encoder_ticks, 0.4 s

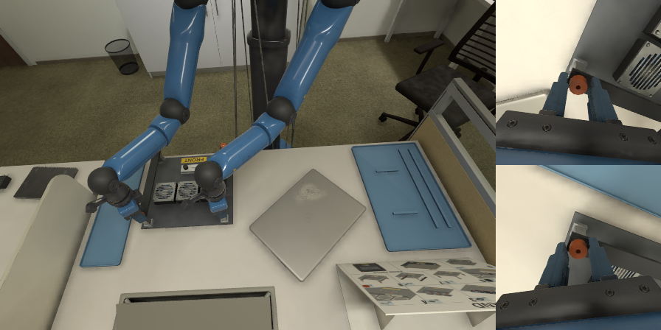R joints 16 34 69 0 -103 -147, 614 -364 845, 0 0 -100, -75 -66 0, 31. L joints -32 38 62 0 -100 147, 564 -90 845, 0 0 -100, -91 -42 0, 31. Torso joints 647. Base. Camera 874 91 1598, -55 -13 -83, -15 99 -6
2226,2440,2828,2049,880,376,31,1681,2482,2753,2049,910,3721,31,647,0,0,2048

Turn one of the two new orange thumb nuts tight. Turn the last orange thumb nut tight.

2226,2440,2826,2050,881,376,0,1680,2483,2753,2048,909,3721,0,647,0,0,2048
